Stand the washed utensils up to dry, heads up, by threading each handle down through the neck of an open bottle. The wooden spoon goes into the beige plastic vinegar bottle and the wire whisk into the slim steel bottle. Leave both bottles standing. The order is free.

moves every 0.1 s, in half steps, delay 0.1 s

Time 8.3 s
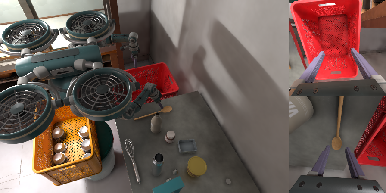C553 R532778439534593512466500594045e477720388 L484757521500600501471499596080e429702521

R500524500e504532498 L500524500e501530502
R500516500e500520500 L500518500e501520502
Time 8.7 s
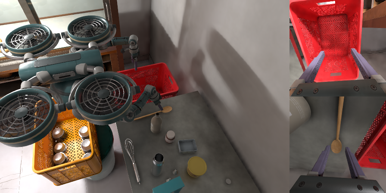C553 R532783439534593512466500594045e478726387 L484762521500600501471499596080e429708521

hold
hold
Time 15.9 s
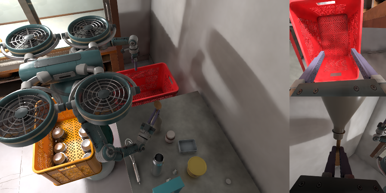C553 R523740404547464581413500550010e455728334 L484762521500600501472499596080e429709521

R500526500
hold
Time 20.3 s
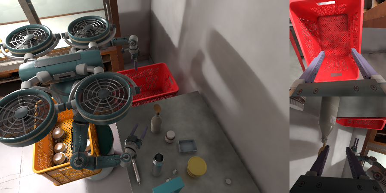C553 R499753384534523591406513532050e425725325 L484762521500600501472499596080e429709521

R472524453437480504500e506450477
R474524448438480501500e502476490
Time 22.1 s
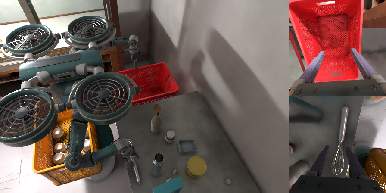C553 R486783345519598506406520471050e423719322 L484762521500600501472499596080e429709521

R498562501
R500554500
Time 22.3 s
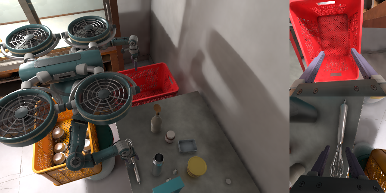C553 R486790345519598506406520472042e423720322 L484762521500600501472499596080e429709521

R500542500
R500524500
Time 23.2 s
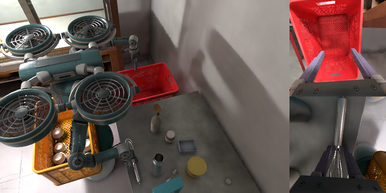C553 R486797345520598506406521472032e423724324 L484762521500600501472499596080e429709521

R500500500
hold
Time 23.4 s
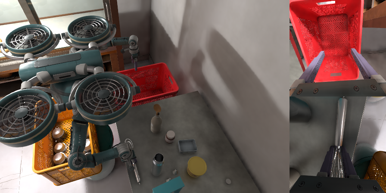C553 R486797345520598506406521472021e424724324 L484762521500600501472499596080e429709521

hold
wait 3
R510470506503504501500
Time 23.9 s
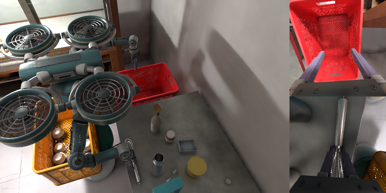C553 R486797345520598506406521472021e424724324 L484762521500600501472499596080e429709521

R520440513508510503500
R529414517526516507500
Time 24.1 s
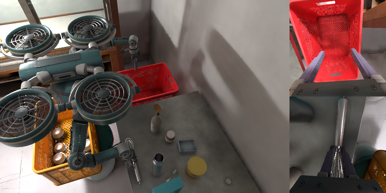C553 R487793346520598507406521474021e424723324 L484762521500600501472499596080e429709521

R533400517543522510500
R534392519555524511500
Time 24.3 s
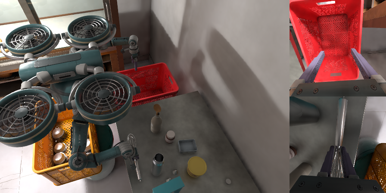C553 R490784348517597517404520482021e426722323 L484762521500600501472499596080e429709521

R532394520557526507500
R531398518558526505500
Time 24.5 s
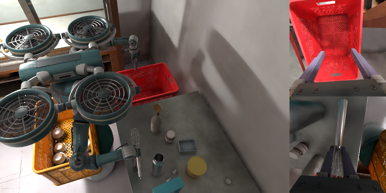C553 R494773350516593534402519495021e428721322 L484762521500600501472499596080e429709521

R531400514560526504500
R530402512560526499500
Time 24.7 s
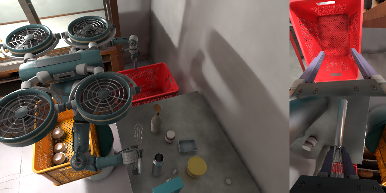C553 R497762352519584551402517508021e430721322 L484762521500600501472499596080e429709521

R531402509559526498500
R529404508560528495500
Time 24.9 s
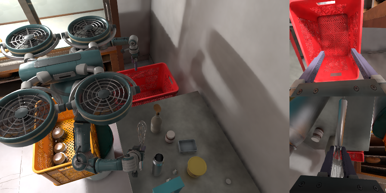C553 R500752353525571565403515521021e432721323 L484762521500600501472499596080e429709521

R532404506558528491500
R533402504556530488500
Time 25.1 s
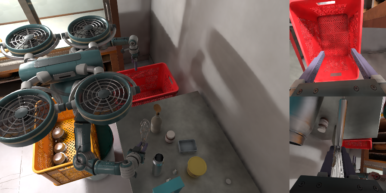C553 R503742353533556576406511533021e432723323 L484762521500600501472499596080e429709521

R534400501556532486500
R535398494552534483500
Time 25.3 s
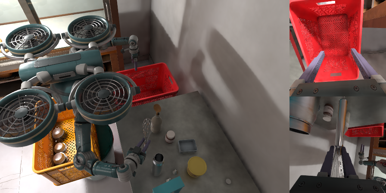C553 R507729353547533582412506548021e431727326 L484762521500600501472499596080e429709521

R537394489547536481500
R544388476532544484500
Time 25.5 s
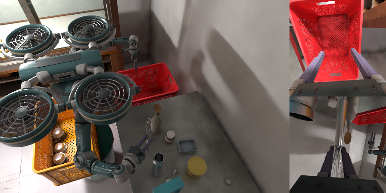C553 R511718352559516579420502559021e430730328 L484762521500600501472499596080e429709521

R547392464517548489500
R545418442506548495500
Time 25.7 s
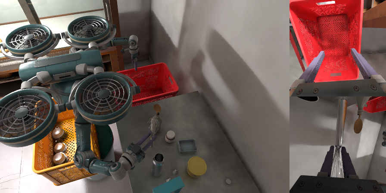C553 R515710350569510572428500569021e429730328 L484762521500600501472499596080e429709521

R542450426503544496500
R529486428502532499500
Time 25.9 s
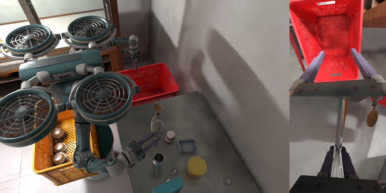C553 R519702343580508559440500580021e429728327 L484762521500600501472499596080e429709521

R516512443500516500500
R507518470
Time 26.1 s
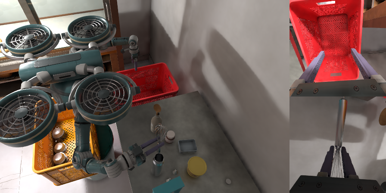C553 R522701336586507551449500586021e429727326 L484762521500600501472499596080e429709521

hold
hold
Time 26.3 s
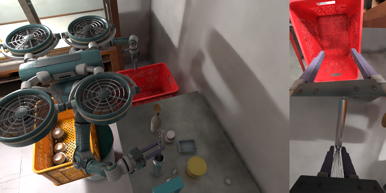C553 R523703334586507551449500586021e429727326 L484762521500600501472499596080e429709521

R500500500
R499504498
R499520498498500501500
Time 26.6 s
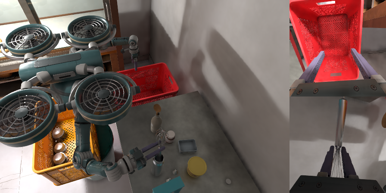C553 R523703334586507551449500586021e429727326 L484762521500600501472499596080e429709521

R500538500
R500552500498500501500
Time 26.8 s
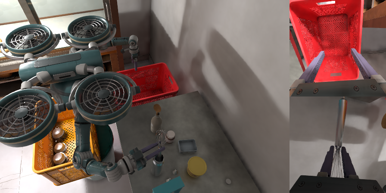C553 R522704334586508551449501586021e429728326 L484762521500600501472499596080e429709521

R500558500
R500572500
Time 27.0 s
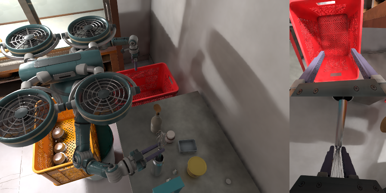C553 R522710334586508551449501586021e428730328 L484762521500600501472499596080e429709521

R500584500
R500586500
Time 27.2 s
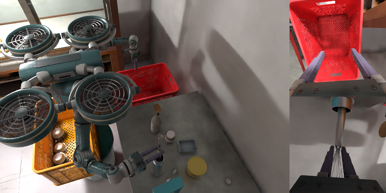C553 R523717334586508551449501586021e427733330 L484762521500600501472499596080e429709521

R500582500e503528530
R500568500
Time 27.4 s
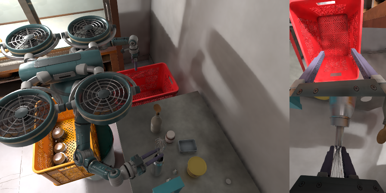C553 R523726334586508551449501586021e427736333 L484762521500600501472499596080e429709521

R500550500
R500528500
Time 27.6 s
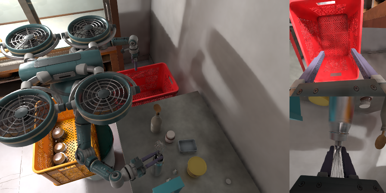C553 R522733334586508551449501586021e427738336 L484762521500600501472499596080e429709521

hold
hold
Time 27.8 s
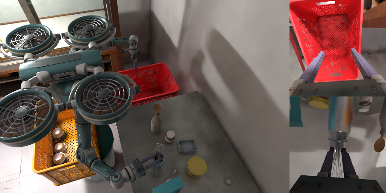C553 R522737334586508551449501586021e428739337 L484762521500600501472499596080e429709521

hold
hold
R502500499500500500540
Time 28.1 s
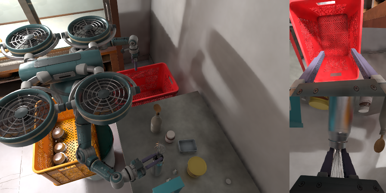C553 R523737334586509551449501586021e427739337 L484762521500600501472499596080e429709521

R502500499500500500540
R500498500500500500540
R500498500500500500540
R500500500500500500540
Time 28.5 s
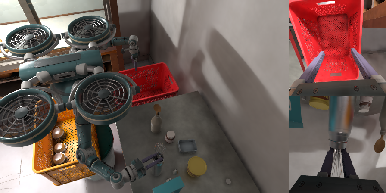C553 R523737334586509551449501586023e428739337 L484762521500600501472499596080e429709521

R500500500500500500540
R500500500500500500537
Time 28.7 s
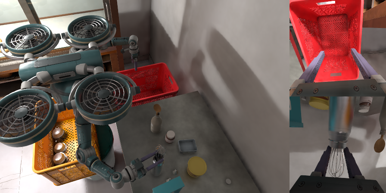C553 R523737334586509551449501586046e428739337 L484762521500600501472499596080e429709521

hold
hold
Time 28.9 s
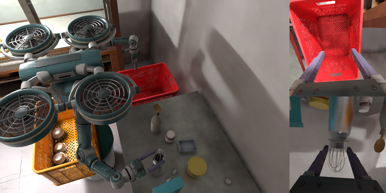C553 R523737334586509551449501586059e428739337 L484762521500600501472499596080e429709521

hold
hold
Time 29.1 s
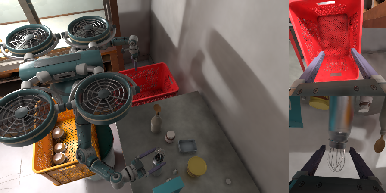C553 R523737334586509551449501586077e428739337 L484762521500600501472499596080e429709521

hold
R496500497
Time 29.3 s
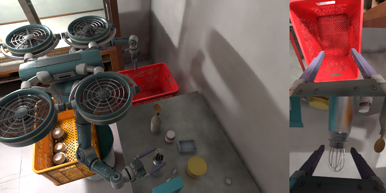C553 R523737334586509551449501586078e428739337 L484762521500600501472499596080e429709521

R478498486
R457494477
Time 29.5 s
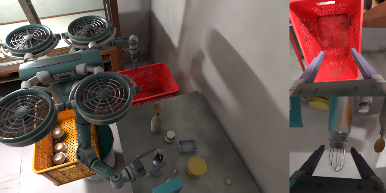C553 R522737333586509551449501586078e427739337 L484762521500600501472499596080e429709521

R439486472
R431476474
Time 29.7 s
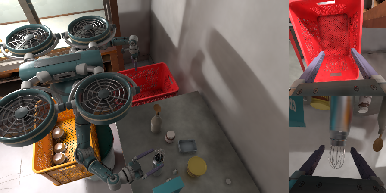C553 R518736331586509551449501586078e425738336 L484762521500600501472499596080e429709521

R433464486
R439458499
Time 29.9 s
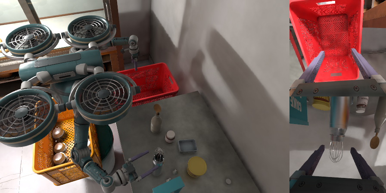C553 R511734328586509550449501586078e420737336 L484762521500600501472499596080e429709521

R453460510e467500510
R467468514
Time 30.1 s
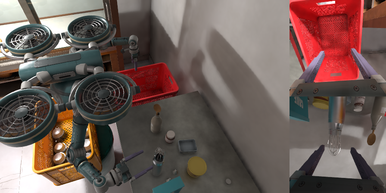C553 R505730328586509550449501586078e415736336 L484762521500600501472499596080e429709521

R483482511
hold
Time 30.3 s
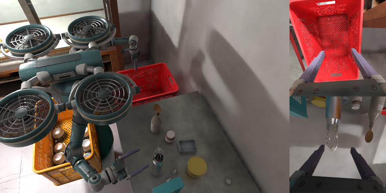C553 R501726329586509550449501586078e413736338 L484762521500600501472499596080e429709521

R500498500
hold
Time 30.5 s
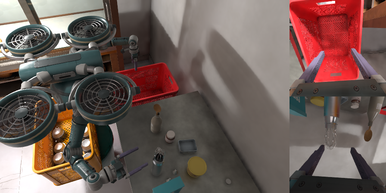C553 R500726330586509550449501586078e412736338 L484762521500600501472499596080e429709521

hold
hold
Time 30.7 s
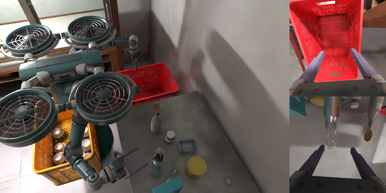C553 R500725330586509551449501586078e412736338 L484762521500600501472499596080e429709521

hold
hold
